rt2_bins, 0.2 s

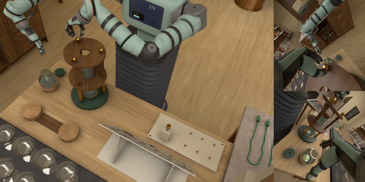R 433 -431 232, 0 0 -100, 21 98 0, 81, tips 9 -12 102, 18 91 103, 4 93 105. L 362 -204 380, -2 2 -100, -30 95 2, 25, tips 12 -20 105, 18 -57 106, 4 -59 105. Base. Camera 1005 438 1115, -56 -26 -79, -51 85 8

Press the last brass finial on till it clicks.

0 128 128 128 128 128 128 0 128 128 128 128 128 128 128 128 128 128 128 129 127 125 128 201 128 127 128 128 130 128 128 129 128 128 128 128
